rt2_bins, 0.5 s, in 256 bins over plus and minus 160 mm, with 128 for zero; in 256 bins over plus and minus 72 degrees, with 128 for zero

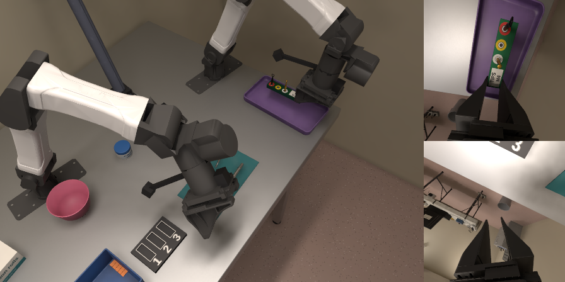R 473 -110 916, 65 -8 -75, -48 73 -49, 26. L 350 355 865, -10 -4 -99, -16 99 -2, 25. Camera 710 -277 1604, -46 38 -80, 69 73 -4

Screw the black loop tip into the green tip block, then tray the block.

0 128 128 128 128 128 128 167 135 129 103 128 129 124 202
